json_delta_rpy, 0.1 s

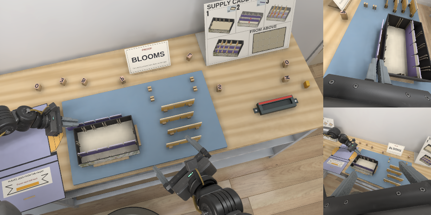R 394 -94 1260, 52 65 -55, 84 -50 20, 110. L 490 345 892, 36 -61 -71, -86 -50 0, 7. Base. Camera 209 -121 2072, 35 11 -93, 29 -96 -1

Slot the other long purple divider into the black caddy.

{"left": {"position": {"x": 0.1, "y": 0.0, "z": -1.9}, "grip": 0.08}}
